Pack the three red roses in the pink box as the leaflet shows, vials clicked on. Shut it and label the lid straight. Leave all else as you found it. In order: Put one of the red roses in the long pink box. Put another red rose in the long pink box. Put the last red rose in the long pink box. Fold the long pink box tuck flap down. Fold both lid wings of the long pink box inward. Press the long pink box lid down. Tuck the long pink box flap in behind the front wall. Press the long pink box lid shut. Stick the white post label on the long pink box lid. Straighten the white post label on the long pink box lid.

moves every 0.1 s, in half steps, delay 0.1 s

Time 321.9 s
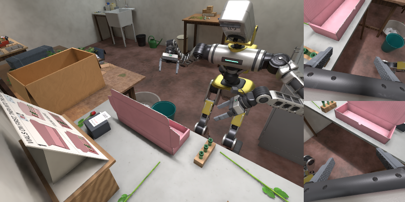C538 R520636499482563424404472500110e561655576 L574650403428565525545516588110e681637381

hold
R500496500 L500496500
R500486500e500486500 L500486500e500486500
R500472500e502472500 L500474500e500472500
R500462500e500462500 L500462500e500462500
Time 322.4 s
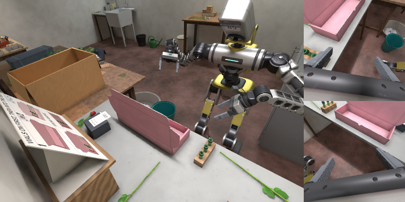C538 R520632499482563424404472500110e560652577 L574646403428565525545516588110e681634381

R500454500e494456500 L500452500e498458498
R500450500e490454502 L500448500e498456498
R500458500e498460500 L500458500e500460500
R500460500e500460500 L500462500e500460500
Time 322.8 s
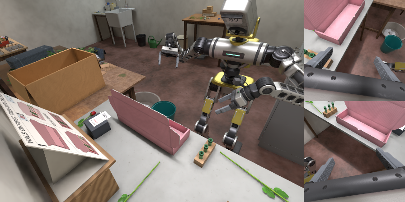C538 R520622499482563424404472500110e559642577 L574636403428565525545516588110e680625381

R500460500e500460500 L500460500e500460500
R500460500e500460500 L500460500e500460500
R500462500e502462500 L500462500e500460500
R500462500e502462500 L500464500e500462500
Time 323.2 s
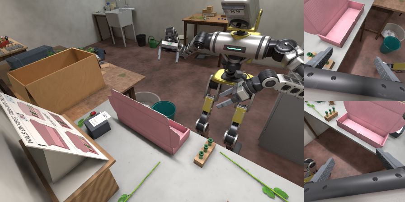C538 R520612499482563424404472500110e559633577 L574626403428565525545516588110e680616381

R500462500e502462500 L500462500e500462500
R500460500e500460500 L500460500e500460500
R500462500e500462500 L500460500e500460500
R500466500e502464498 L500464500e502464500
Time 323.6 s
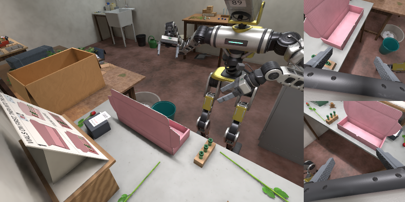C538 R520604499482563424404472500110e559625577 L574618403428565525545516588110e680607381

R500474500e512470498 L500474500e504466502
R500486500e512482498 L500488500e504480502
hold
hold
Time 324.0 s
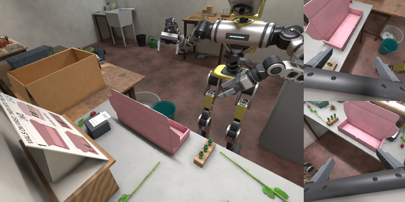C538 R520601499482563424404472500110e561621576 L574615403428565525545516588110e681602381

hold
hold
hold
B501500496
B504500488
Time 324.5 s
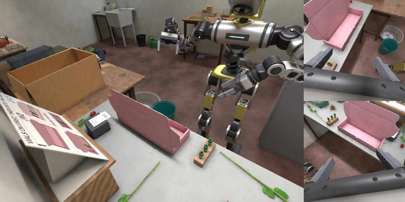C538 R520601499482563424404472500110e561621577 L573615403428565525545516588110e680602381

B508500478
B512500467
L498500500 B515499457
R500500502 B518499448
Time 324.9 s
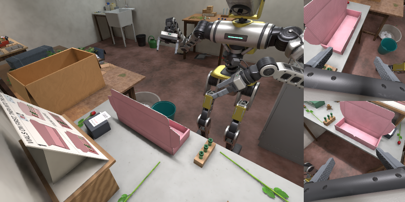C538 R518601505476563426404472508110e566621579 L564615405430565531552516584110e666602373

B521499441
L498500500 B523499434
B525498429
B526498426
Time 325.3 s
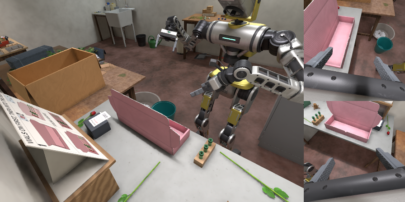C538 R515601519462563432407472526110e578621583 L541615412438565543567516572110e633602361

B527498424
B527498423
B526498424
B525498427
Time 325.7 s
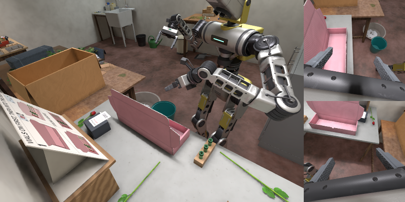C538 R516601537447563443416472547110e592621584 L515615427450565557582516554110e593602355

B524499431
B522499436
R500500500 B520499443
B517499451
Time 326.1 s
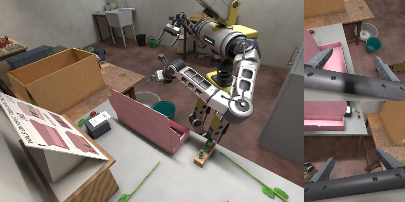C538 R520601553436563455428472564110e604621583 L497615445463565566592516536110e559602358

B514499460
B511500469
R500500498 L502500498 B507500480
B503500491
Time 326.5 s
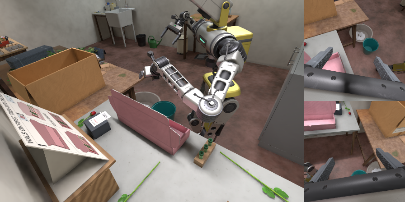C538 R524601561432563463436472571110e609621582 L488615457471565570595516525110e543602362

R500500498
R500500500
hold
hold
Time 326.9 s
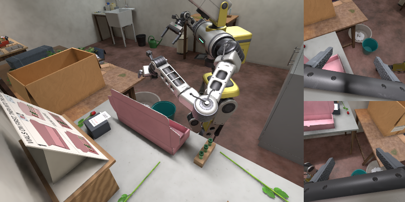C538 R524601561431563463436472572110e609621582 L488615457471565570596516525110e543602362

R500500500 L496496488498502498500
L493488472496504498500
L485480446494506496500
L478472421490508496500
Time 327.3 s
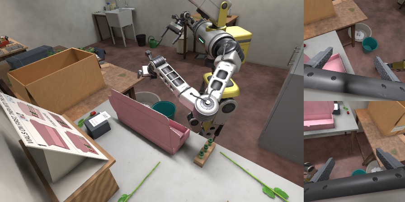C538 R524601561431563463436472572110e609621582 L487613453473567569596515522110e544600360

L473468401486510496500
L469466385482512498500
L467470379478514503500
L465476375474514507460
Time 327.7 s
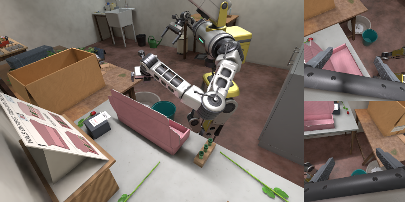C538 R524601561431563463436472572110e609621582 L481606429480575563598515512110e546592357

L465484373472512509460
L467492373468512511460
L469506373464514515460
L471518373462514517460
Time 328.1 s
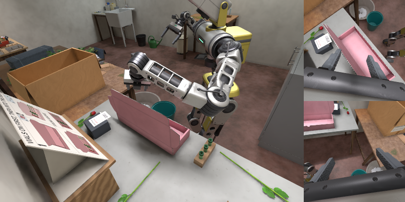C538 R524601561431563463436472572110e609621582 L474603401480586547597524498051e547587355

L475532373460512517478
L479544377458514517500
L483558382458514515500
L489572388458516513500
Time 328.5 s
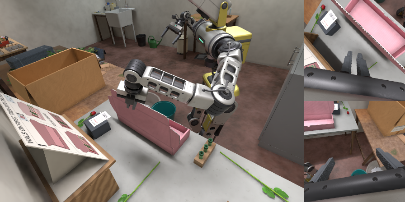C538 R524601561431563463436472572110e609621582 L469611374472593523592533478014e552586352

L495584396460516511500
L499592404462516509500
L504600414464518505500
L510606422466518501500
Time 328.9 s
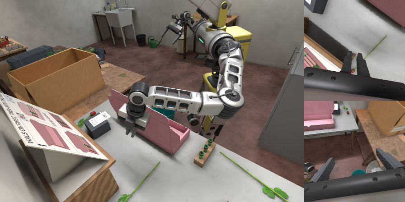C538 R524601561431563463436472572110e609621582 L468629352467595500586529458014e558589350

L514610430470518499500
L516612440474520499500
L517604450478518497500
L515590460482516496500
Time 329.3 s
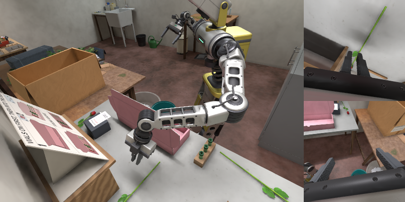C538 R524601561431563463436472572110e609621582 L472654337467593484578518441014e561594350

L511564474486512498500
L508538484492506498500
L504516492
hold
